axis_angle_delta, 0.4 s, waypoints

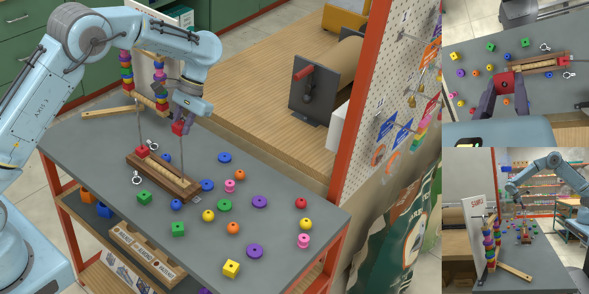R 562 -49 230, -50 0 -87, 0 100 0, 29. Camera -66 -765 963, 57 51 -65, 68 -73 2

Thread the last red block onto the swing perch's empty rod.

position: 0.0 -0.1 -8.8; rotation: -0.42 -0.78 -0.46 0.1; gripper: 0.0
